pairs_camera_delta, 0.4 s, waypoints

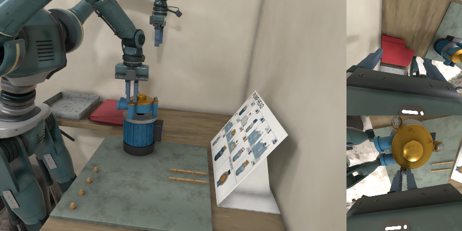R -148 -61 947, -9 93 37, 100 8 4, 13. L -69 -343 1244, -8 92 38, -8 37 -93, 110. Base. Camera 553, 8 -92 -38

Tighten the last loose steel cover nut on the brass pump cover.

R: position x=+0 y=+0 z=+0 rotation rx=+0.0 ry=-0.7 rz=-0.3 grip=+10 | L: position x=+0 y=+0 z=+0 | base forward=+0 left=+0 turn_left=+0.0
